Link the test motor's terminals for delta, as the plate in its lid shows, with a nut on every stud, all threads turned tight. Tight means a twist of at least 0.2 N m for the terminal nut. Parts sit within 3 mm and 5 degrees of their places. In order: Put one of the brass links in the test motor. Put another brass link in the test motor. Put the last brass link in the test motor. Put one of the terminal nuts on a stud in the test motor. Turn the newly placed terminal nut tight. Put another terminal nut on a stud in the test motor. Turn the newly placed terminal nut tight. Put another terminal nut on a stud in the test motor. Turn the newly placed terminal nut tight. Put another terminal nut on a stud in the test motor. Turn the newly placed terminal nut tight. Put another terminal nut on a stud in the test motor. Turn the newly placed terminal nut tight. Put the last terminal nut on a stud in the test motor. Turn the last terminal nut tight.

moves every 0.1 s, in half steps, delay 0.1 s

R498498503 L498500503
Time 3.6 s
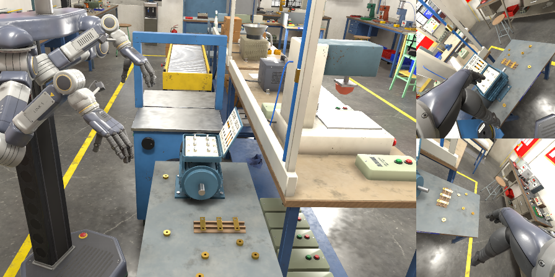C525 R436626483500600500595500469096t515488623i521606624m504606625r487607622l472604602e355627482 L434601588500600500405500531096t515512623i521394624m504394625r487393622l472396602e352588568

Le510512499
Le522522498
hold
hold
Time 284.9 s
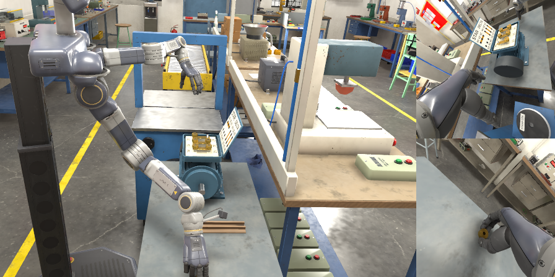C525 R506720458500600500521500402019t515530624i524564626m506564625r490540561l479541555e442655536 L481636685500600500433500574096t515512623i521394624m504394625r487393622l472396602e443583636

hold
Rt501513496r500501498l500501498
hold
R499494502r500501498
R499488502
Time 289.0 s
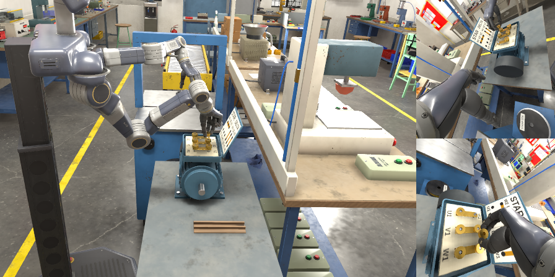C525 R507651587499600499543501590019t515530624i524564625m506564625r490543556l478542551e438646560 L481636685500600500433500574096t515512623i521394624m504394625r487393622l472396602e443583636

R499506572502464501500
R499510555501472498500
R499512538501478498500
R498516520503488499500
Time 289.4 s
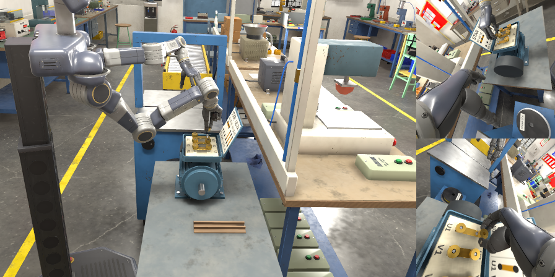C525 R507653602500600499518501598019t515530624i524564625m506564625r490543556l478542551e442640564 L481636685500600500433500574096t515512623i521394624m504394625r487393622l472396602e443583636

R499518506503496499500
hold
R499502497500500500500
hold
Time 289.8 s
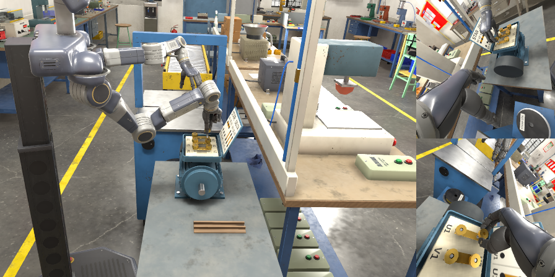C525 R507656604500600499514501599019t515530624i524564625m506564625r490543556l478542551e442641564 L481636685500600500433500574096t515512623i521394624m504394625r487393622l472396602e443583636

hold
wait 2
R498500495
hold
Rt502513496
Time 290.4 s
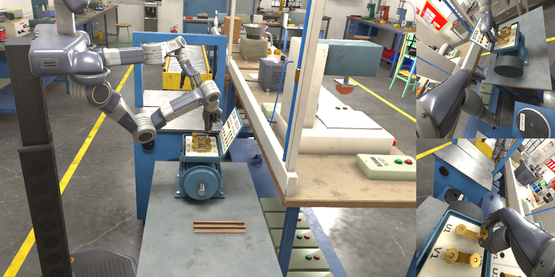C525 R508656604500600499514501599019t515530624i524564625m506564625r490543556l478542551e442641564 L481636685500600500433500574096t515512623i521394624m504394625r487393622l472396602e443583636

hold
hold
R499502497
R499506497
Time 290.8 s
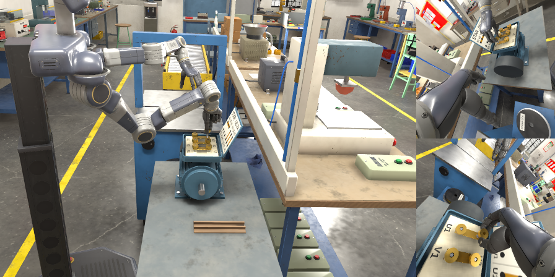C525 R508656604500600499514501599019t515530624i524564625m506564625r490543556l478542551e442641564 L481636685500600500433500574096t515512623i521394624m504394625r487393622l472396602e443583636

R497508496
R497510496
R498510499
R498510499
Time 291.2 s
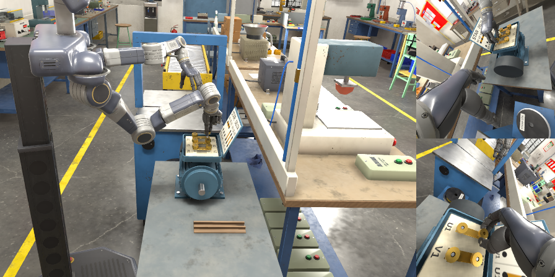C525 R508658604500600499514501599019t515530624i524564625m506564625r490543556l478542551e442642563 L481636685500600500433500574096t515512623i521394624m504394625r487393622l472396602e443583636

hold
hold
hold
R499502497
R499506497500508500500
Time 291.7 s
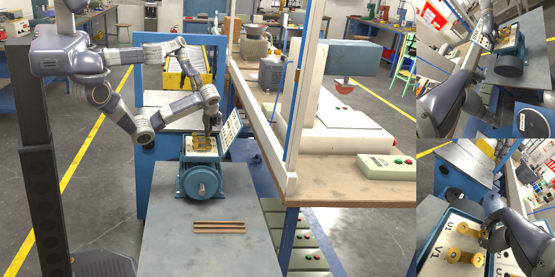C525 R508659604500600499514501599019t515530624i524564625m506564625r490543556l478542551e441642562 L481636685500600500433500574096t515512623i521394624m504394625r487393622l472396602e443583636

R497504498500550500500
R497500498500594500500e431528505
R495500497500614500500
R497500498500618500500
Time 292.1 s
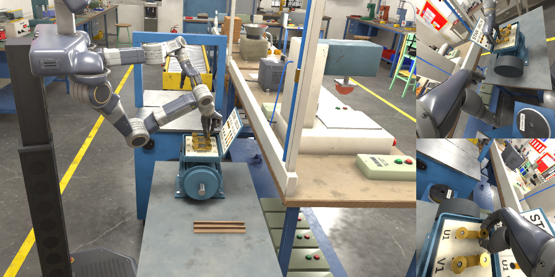C525 R508660604499600499548501588018t515531624i524564625m506564625r490543556l478542551e434646563 L481636685500600500433500574096t515512623i521394624m504394625r487393622l472396602e443583636

R497500498498618499500t503511497i498493498
R496500500498618499500
R497500501498620499500
R497500501500620500500
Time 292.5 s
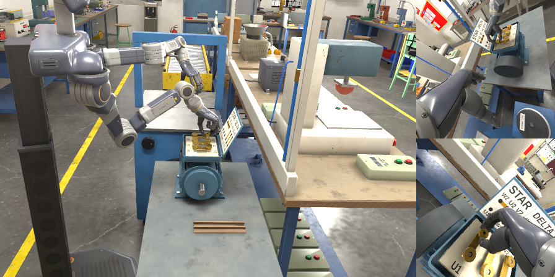C525 R507660604499600501598501518018t515531624i524565625m506565625r490543556l478542551e422647566 L481636685500600500433500574096t515512623i521394624m504394625r487393622l472396602e443583636

R497500501500620500500
R497500501497618501500
R498498499497612501500
R498498499499606502500t502510498i499493498
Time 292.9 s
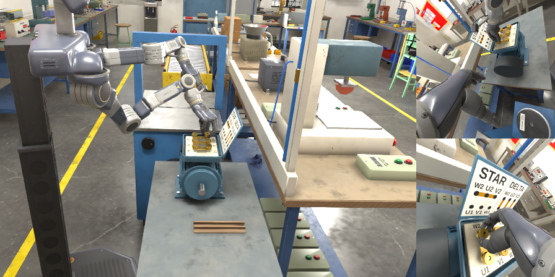C525 R507660604500600501576501435018t515531624i524565625m506564625r490543556l478542551e426634577 L481636685500600500433500574096t515512623i521394624m504394625r487393622l472396602e443583636

R498498499500572500500t501505499i500497499m500497499
R499498497500528500500t500499500i500501500m500501500
R499498497500476500500t500498500i500502500m500502500e482514499
R497500496502428501500t501497500i499503500m500503500
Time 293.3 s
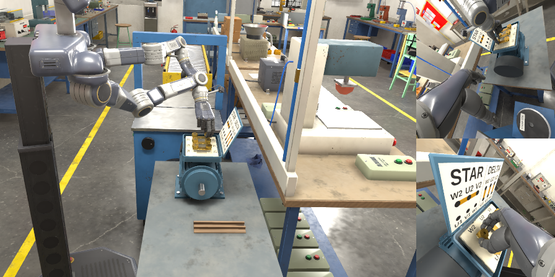C525 R508660604500600501533500405020t514530624i524565625m506565625r490543556l478542551e437621582 L481637685500600500433500574096t515512623i521394624m504394625r487393622l472396602e443583636

R496500495502402501500t501497500i500504500m500503500
R497498496500390500500
R500498496498382499500t500498500r500499502l500499502
R500498496498382499500t500498500r500499504
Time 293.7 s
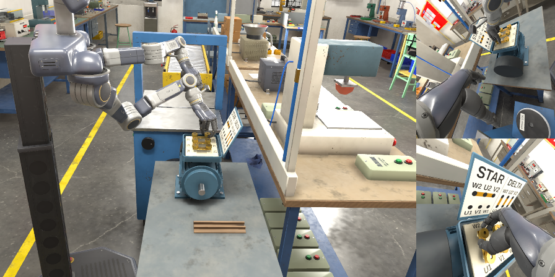C525 R507661605499600501584502446027t515526624i524569625m506569625r490543556l478542551e424637576 L481636685500600500433500574096t515512623i521394624m504394625r487393622l472396602e443583636

R498498495500382500500l501498505e492542457
R498498495500382500500r500499506l500499503
R499498497501382498500l500500503
R500500496502382501500r500501503l500500503
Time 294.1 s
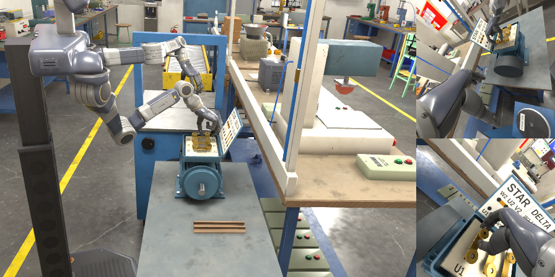C525 R507660604499600499595501531029t515525624i524570625m506569625r490541561l478540555e422647566 L481636685500600500433500574096t515512623i521394624m504394625r487393622l472396602e443583636

R500500496502380501500t500505500i500495500m501495500r500499503l501499504
R499498497502380501500r500499503e580468504
R499498497502404501500i500495500m500495500
R499496497502450501500i500500499m500499499
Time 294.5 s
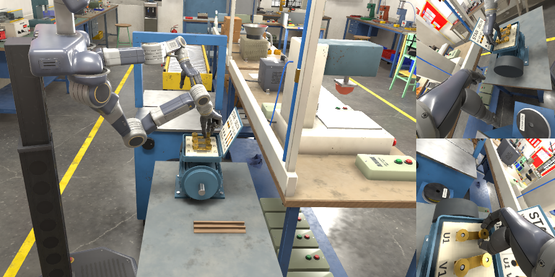C525 R508661604500600499527501596022t515528624i524565625m507565626r490540566l479539560e439643563 L481636685500600500433500574096t515512623i521394624m504394625r487393622l472396602e443583636

Rt500507498i499499499m500498498r500500498l500501498
Rt501512497i499496499m500496498r500500497l501500497
Rl501500497
R498498499499522502500t501516495i499493499m499493498r500500497l501501497
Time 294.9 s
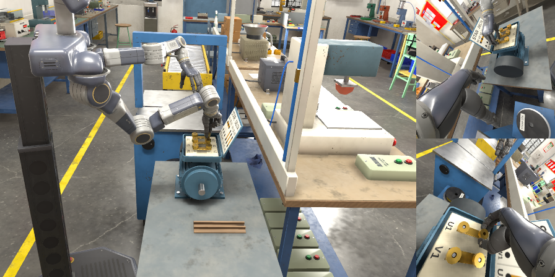C525 R508660604500600500514500599020t516529624i523565625m507565625r490540564l479539558e440642563 L481636685500600500433500574096t515512623i521394624m504394625r487393622l472396602e443583636

R498500499499570502500t501521492i499491497m499490496r500500497l501501497
R498500499500606500500t502520493i499492497m499491496
R497498498498616499500t502521493i499491497m500490496r500500497l500500498e425520507
R498498499498618499500l500500498
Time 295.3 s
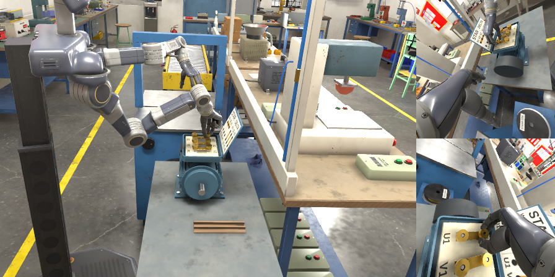C525 R507661604499600500556501583018t515530624i523563624m506564624r490540561l479540555e432647563 L481636685500600500433500574096t515512623i521394624m504394625r487393622l472396602e443583636

R498500499500620500500m500489496r500501497l500500498
R498500499498618499500
R498498499498618499500t502519494m499490497r500501498l500501498
R499498497498620499500t502518494i499492498
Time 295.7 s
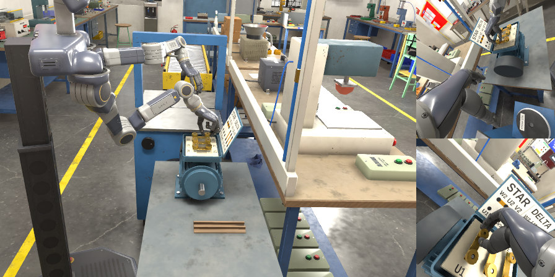C525 R507661604499600501600501509018t515531624i524563624m506564625r490541558l479540552e421645567 L481636685500600500433500574096t515512623i521394624m504394625r487393622l472396602e443583636

R499500497498620499500t502517495r500501499
R499500497500616500500t502516495i499493498m500491497l500501499
R497498496500610500500t502515495m500492497r500502499
R497498496500596500500t501510497i499496499m500494498r500501500
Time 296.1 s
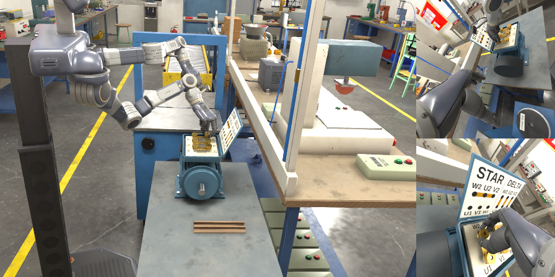C525 R508661604500600501570501428018t515531624i524563625m506564625r490542557l478541551e427632578 L481636685500600500433500574096t515512623i521394624m504394625r487393622l472396602e443583636

R497498496500554500500t500503500i500499500m500498500r500499500
R497498496502506501500t500499500i500501500m500501500l500499501
R497500498502456501500t500499500i500502500m500502500e464536494
R497500498502416501500t500498500i500504500m500504500
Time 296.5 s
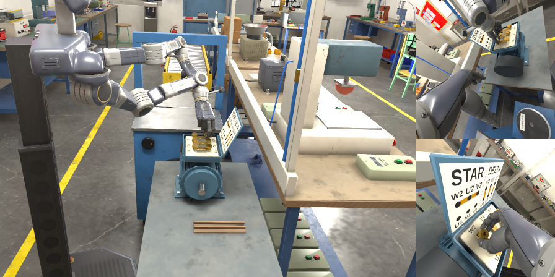C525 R508660604500600500535500406020t515528624i524564625m506565626r490541556l478542551e436621582 L481637685500600500433500574096t515512623i521394624m504394625r487393622l472396602e443583636

R496500495500394500500t500497500
R497498496500386500500i500502500
R499498497500382500500
R500498496501382498500r500500502l501500501e481550453
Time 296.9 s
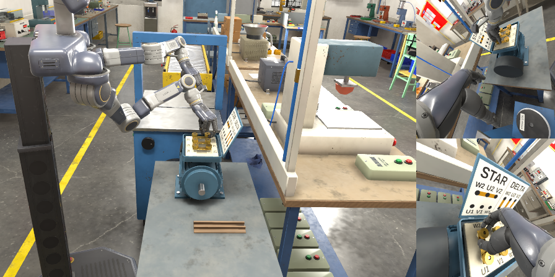C525 R507661604499600501588502453027t515526624i524568625m506569626r490541556l478541551e423638575 L481636685500600500433500574096t515512623i521394624m504394625r487393622l472396602e443583636

R500500496501382498500t500499500m500501500r500500504l500500503
R500498496500382500500i500501500r500499503l501499503
R500498496500382500500t500499500r500499506l501499506
R500500496502382501500t500503500i500498500m500497500r500499506l501499506
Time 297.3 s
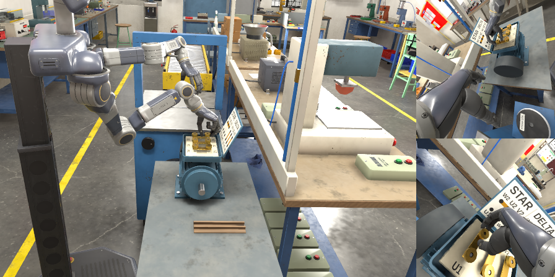C525 R507660604499600499592501540029t515525624i524568625m506569626r490541560l478540554e423647566 L481636685500600500433500574096t515512623i521394624m504394625r487393622l472396602e443583636

R499500497502380501500t500505500i499496500m500494500e574478498
R499498497502384501500
R499496497502422501500t500501500i499500500m500499499
R500498496502468501500t500508498i500498499m500497498r500501499l500500499
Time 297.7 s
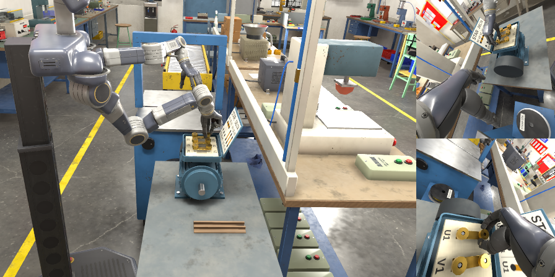C525 R507661604500600499528501596023t516527625i523566625m506565626r490540566l479539560e437643564 L481636685500600500433500574096t515512623i521394624m504394625r487393622l472396602e443583636

Rt501517495i499493498m500493497r500500497l500500497
Rt501515496i500494499m500494498
Rr500500497l501500497
Rt502514496i499494499m500494498r500500497l501501498
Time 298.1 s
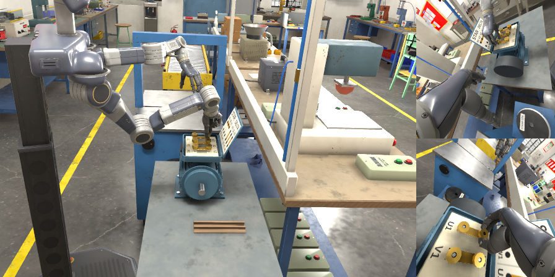C525 R508661604500600500514501599019t515530624i523565625m506564625r491540563l479539557e440642564 L481636685500600500433500574096t515512623i521394624m504394625r487393622l472396602e443583636

R497498498500518500500t502515496i499492498m500492498l501501498
R496500500500564500500i499493498m500493498r500500497l500500498
R496500500498602499500t502513496l500500498e428526506
R497500498500616500500t502514496m499494498r500501497l500500498
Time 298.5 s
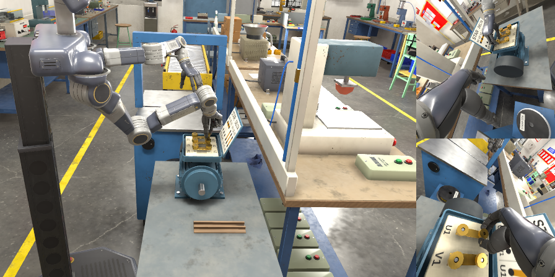C525 R508661604499600500535501594018t515530624i524564625m507563625r491540560l479540555e436644563 L481636685500600500433500574096t515512623i521394624m504394625r487393622l472396602e443583636

R497500498500620500500l500501498
R497500498500620500500t503514496r499501498
R498500499498620499500t503513496i499494498r499501499l500501498
R498500499498620499500t503512497r499501499
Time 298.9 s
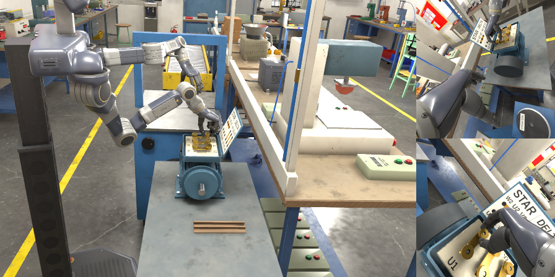C525 R507661604499600501594501533018t514530624i524564625m506563625r490541557l479541552e422647566 L481636685500600500433500574096t515512623i521394624m504394625r487393622l472396602e443583636

R497500501498620499500m500494498r500502499l500501499
R498500499498620499500
R498498499499616502500
R500498500499610502500
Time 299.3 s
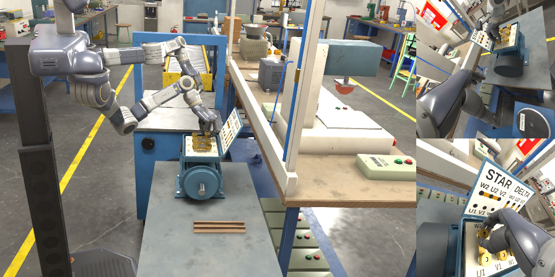C525 R507661604500600501585501447018t515530624i524564625m506563625r490543556l478542551e423637576 L481636685500600500433500574096t515512623i521394624m504394625r487393622l472396602e443583636

R499498497498600499500t502509498i499495499m500495498
R499498497498560499500t501503499i500498499m500498499
R499498497500514500500t500499500i500501500m500501500
R497498496502462501500t500498500i500502500m500502500e467530498
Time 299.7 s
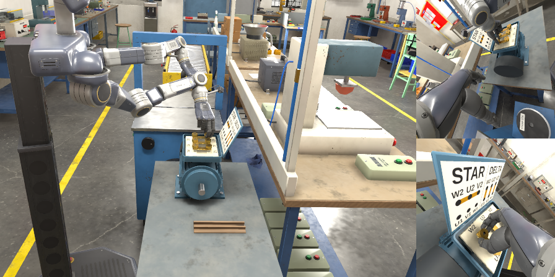C525 R508661604500600500533500406020t514529624i524565625m506564625r490543556l478542551e436621582 L481637685500600500433500574096t515512623i521394624m504394625r487393622l472396602e443583636

R497500496502420501500t501497500i500503500m500503500
R497500496500396500500t500497500i500503500m500503500
R497498496498386499500t500497500
R497498496500382500500i500499500m500501500
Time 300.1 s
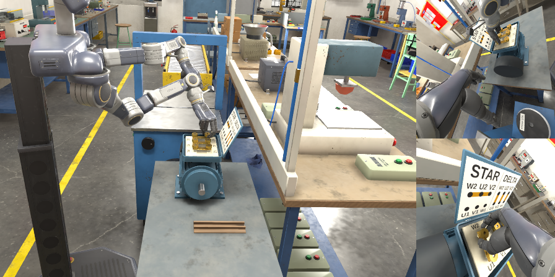C525 R507661605499600501575502434026t515527624i524568625m506567625r490543556l478542551e425633578 L481636685500600500433500574096t515512623i521394624m504394625r487393622l472396602e443583636

R500498496500382500500i500499500m500502500r500498504l500498504
R500498496501384498500t500499500i500500501m500501500l500499503e498536462
R500498496501386498500i500501500r500499504l500499503
R500498496500386500500i500501500r500500504l500500503
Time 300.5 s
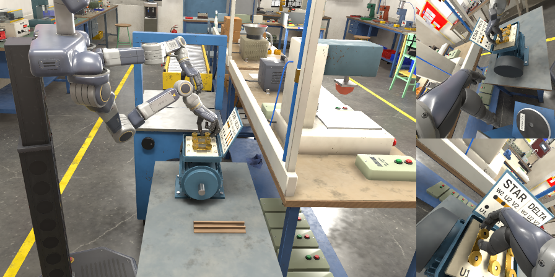C525 R507661604499600500599501516028t515525624i524568625m506569625r490541559l478541554e420645568 L481636685500600500433500574096t515512623i521394624m504394625r487393622l472396602e443583636

R500498496500384500500t500501500i500499500m500499500r500499505l501498505
R500498496502382501500t500505500i500496500m500495500r500499505l501499505
R499500497501380503500l501499503e586464502
R499498497502410501500t500504500i500496500m500496500
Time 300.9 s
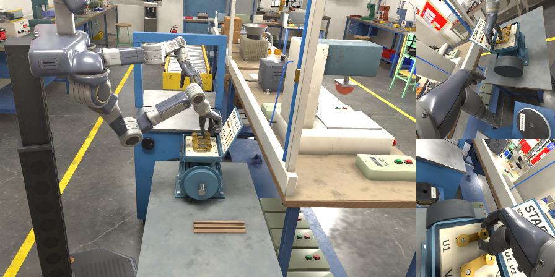C525 R507661604500600499552501586026t515526624i524567625m506568625r490540565l479539558e431646564 L481636685500600500433500574096t515512623i521394624m504394625r487393622l472396602e443583636

R497496496502460501500t501504499i500499500m500499499
Rt501513496i499495498m500495497r500500498l500500498
Rt502521493i498490497m500491496r500500497
Rt502516495i499492498m500493497l501500497
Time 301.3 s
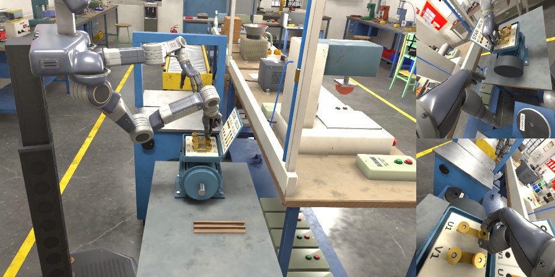C525 R508661604500600499514501599020t515530624i524565625m506565625r490540565l479539559e440641565 L481636685500600500433500574096t515512623i521394624m504394625r487393622l472396602e443583636

Rt502513496i499493498r500500497
R498498499500510500500t501512497i499494498m500494498r500500497l501501497
R498498499500554500500r500500497
R497498498500598500500t501512496m500495498r500500497l500500498
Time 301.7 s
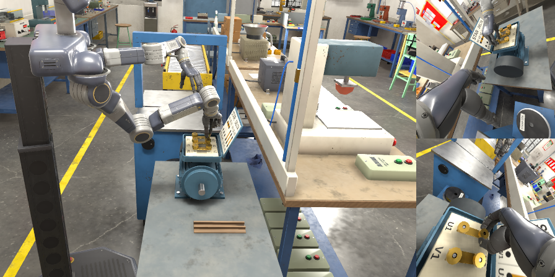C525 R508661604499600499517501599018t515530624i524564625m506564624r490540562l479539556e439642565 L481636685500600500433500574096t515512623i521394624m504394625r487393622l472396602e443583636

R497498498500614500500t502513496r500500497l500500498e424522506
R498498499500618500500t503514495i499494498m500494497l500500498
R498498499498620499500t503516495i498492498m500492497r500501498l500501498
R498498499498618499500t503517494i498491497
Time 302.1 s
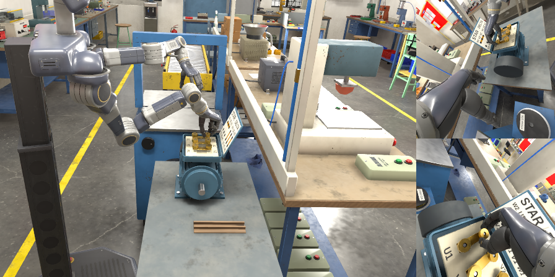C525 R507661604498600500582501557018t514531623i524564625m506564624r491540558l479540553e424646566 L481636685500600500433500574096t515512623i521394624m504394625r487393622l472396602e443583636

R498498499498618499500t503520493i498488496m500489496l500501499
R498498499498620499500r499501499l500501499
R498498499498620499500
R499498497500618500500r499501499l500501499
